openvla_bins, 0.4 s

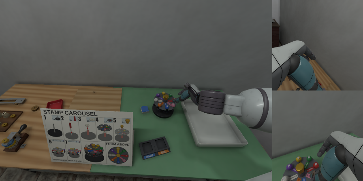R 254 38 673, -42 33 84, 65 -54 54, 31, tips 21 23 153, 22 93 154, 9 55 93. L -590 -81 248, 42 -1 91, 86 33 -39, 83, tips 21 14 152, 22 -126 154, 8 -54 93. Base. Head -13 45. Camera 677, 0 -71 -71

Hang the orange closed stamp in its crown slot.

139 127 129 130 120 121 66 128 128 128 128 128 128 128 128 128 128 128 128 128 128 128 179 128 128 128 128 128 128 128 128 128 128 128 128 128 128
